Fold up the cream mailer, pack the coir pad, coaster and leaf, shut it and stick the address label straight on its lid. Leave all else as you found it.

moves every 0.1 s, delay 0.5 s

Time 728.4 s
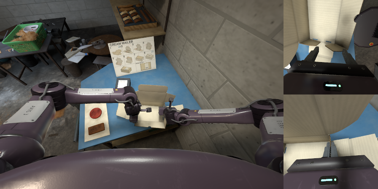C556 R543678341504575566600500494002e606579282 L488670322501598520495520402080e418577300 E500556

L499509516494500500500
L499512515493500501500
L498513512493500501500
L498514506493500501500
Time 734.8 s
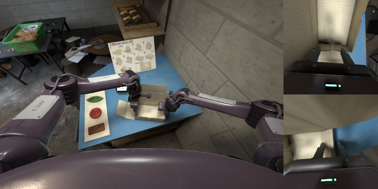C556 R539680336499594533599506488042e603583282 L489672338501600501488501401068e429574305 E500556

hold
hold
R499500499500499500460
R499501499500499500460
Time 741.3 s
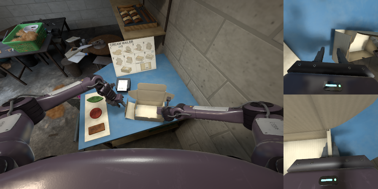C556 R541686341505583555599500490009e602584282 L467671339540592497591460490041e399582286 E500556

L521505497499500496500
R500505499 L518509497
L514513497501500502500
L509514498501501509500
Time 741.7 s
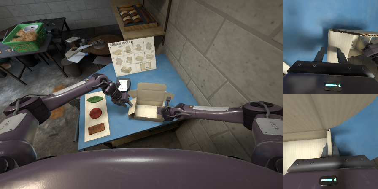C556 R540686340505583555599501490009e602584282 L479669338545589496589455490041e402584288 E500556

L505513499503500516500
L503512503510498521500
L502511506517496522500
L501511509520496519500
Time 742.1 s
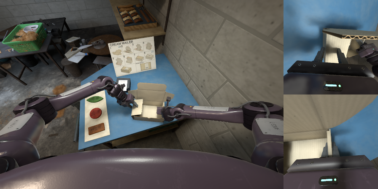C556 R540686341505583555599501490009e602584282 L487671337549587495586451491042e405586289 E500556

L500511511522496514500
L500510512523497510500e506503501
L500509512522499507500
L500508512521500503500
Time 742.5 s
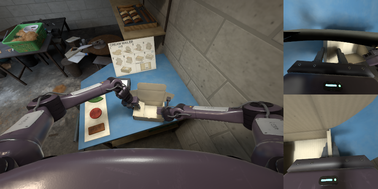C556 R540686341505583556599501490009e602584282 L490677338526596505596474489042e414587293 E500556

L500508511520499500500
L499504507513500499500
hold
L499500501501500500500
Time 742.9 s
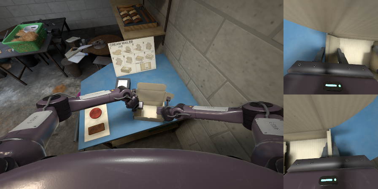C556 R540685341506583555599501489009e602584282 L491681342507592537599497489042e417589294 E500556

hold
L498500500500500500460
L496501500500500500460
L494501500500500500460
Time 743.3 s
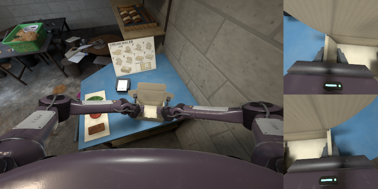C556 R540685341506583555599501489009e602584282 L491684346506582557599500489042e416588294 E500556

L494501500
L494501500500499501472
L494502500
L497503499e502498503
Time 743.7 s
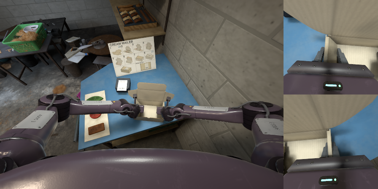C556 R540685341505583555599501489009e602584282 L490684346506582557599500489042e416588294 E500556

L499503499500500501500
hold
hold
hold
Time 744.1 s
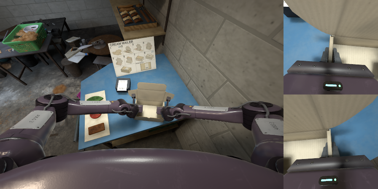C556 R541686341506583555599501489009e602584282 L488684347506581558599499490009e415588294 E500556

hold
L499507499500500500507
L499511499
L499514499
L499517499
L499515499499500501507
hold
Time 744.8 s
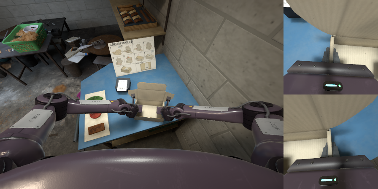C556 R540685341506583555599501489009e602584282 L488683347506581558599500489009e415587294 E500556

hold
hold
hold
hold
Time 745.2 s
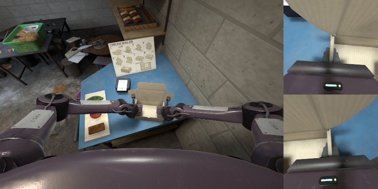C556 R540685342506583555599501489009e602584283 L488685347506582557599500489010e416588295 E500556

R500503500502500500531 L499507500502500500540
R500501500 L499503500502500500540
L499502500502500500540
L499502500502500499540
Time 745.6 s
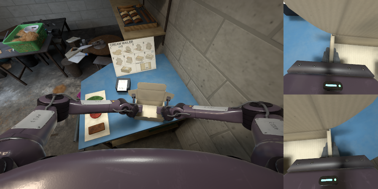C556 R540685342506583555599501489009e602584283 L488685347506583556599501489009e416588295 E500556

L500502500502500499540
R500499497500500500500 L500500498501500500540
R497485489493500501500e505496497 L499486489494500501532
R495468480486499502500e508493496 L498470480486500502500e491497497
R496459478481497502500e505491500 L495461478481501502500e495496500
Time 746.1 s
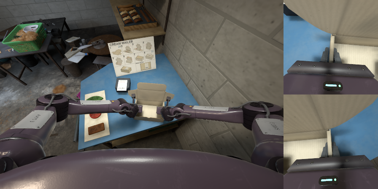C556 R540685341506583556599501489017e602584282 L488685346505583556599501489022e415588294 E500556

R500461479478495501500e499490508 L490463478479502502500e501494504
R504465483479488500500 L479471482481505503500
R507471487482478499500 L468480486485510504500
R509476489486470499500 L460490485490514504500
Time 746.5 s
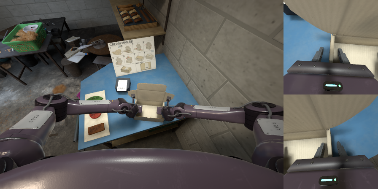C556 R540683338505585552599501489040e603583280 L487683344505585553599501489049e413588292 E500556

R509479491490465500500 L456499481494518503500
R510480492493463501500 L455505478496520503500
R512479494495462501500e507483500 L456508475497521503500
R514477499499463502500e510475499 L457510473496522503500
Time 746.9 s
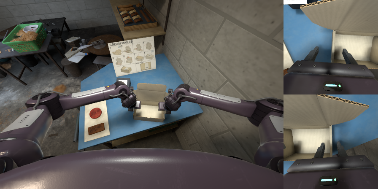C556 R539666330499597525600501499040e605578282 L483668336504596527599500485081e410585293 E500556

R515476503503464504500e513476493 L457510474496522503500
R517474505505463505500 L457510474497522502500
R517474505506463506500 L458509474497522502500
R514477511506469506500 L458510473496523503500
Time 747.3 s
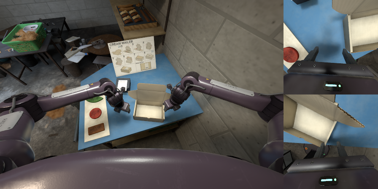C556 R545656326491599505584505554040e610569281 L462667327504599515590503456081e393578283 E500556

R509483520505476504500 L457510474496523503500
R502491532503484502500 L457510474497522503500
R496496542501493501500e478497530 L457510475497522503500
R495499532e481495525 L470507482497516502500
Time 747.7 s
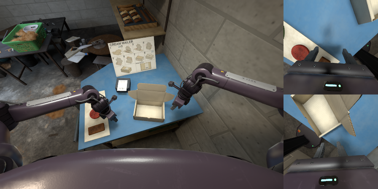C556 R552645327483598502542505591040e617560276 L443672316504600509570503429081e381572271 E500556

R497499513 L487503492
R500500500501500500500
L502498498
L502499499
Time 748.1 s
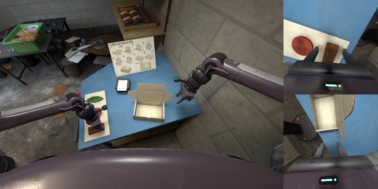C556 R554639339476597502511501599040e613558282 L424676305501600502542502409081e374567261 E500556

L502507501
R500500500 L502518501e506508511
L502521501
L502518501
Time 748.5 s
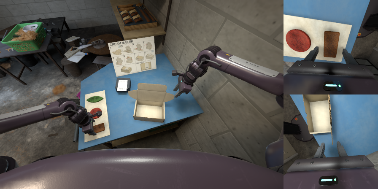C556 R553639345476597502511501599040e612557284 L419677301500600500533500406081e374565258 E500556

L501511498
hold
hold
hold
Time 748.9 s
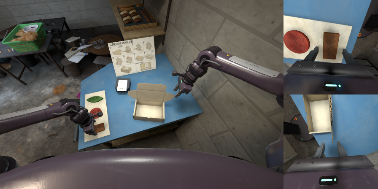C556 R553639345476597502511501599040e611557284 L419682302500600500533500406081e375568262 E500556

hold
hold
L501500500
hold
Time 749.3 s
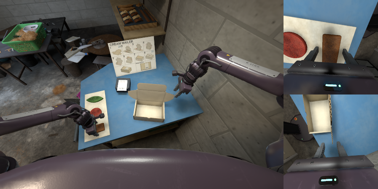C556 R553639345476597502511501599040e611557284 L420686302500600500533500406081e376569262 E500556

hold
L501499499500500500460
L501499499500500500460
L500499499500500500460
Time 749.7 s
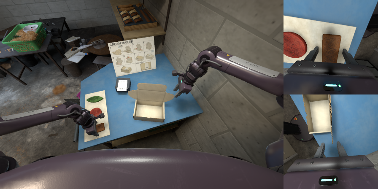C556 R553639345476597502511501599040e612557284 L420686302500600500533500406081e376570262 E500556

hold
L500500499500500501460
L500500499500500500490
L500500499500500500490
L500500499501500500490
hold
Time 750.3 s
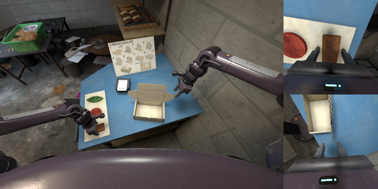C556 R553639345476597502511501599040e611557284 L420686302500600500533500406059e376570262 E500556

hold
L500500499500500500500
hold
hold
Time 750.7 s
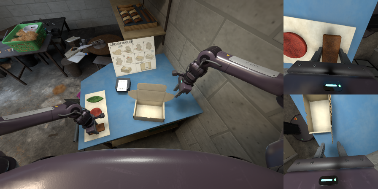C556 R553639345476597502511501599040e611557284 L420686302500600500533500406055e376570262 E500556

L506486503500501500500
L513474508500503500500
L523473515500506501500
L534478522500508500500
L541481527500510500500
L543484529500511500500e528507540
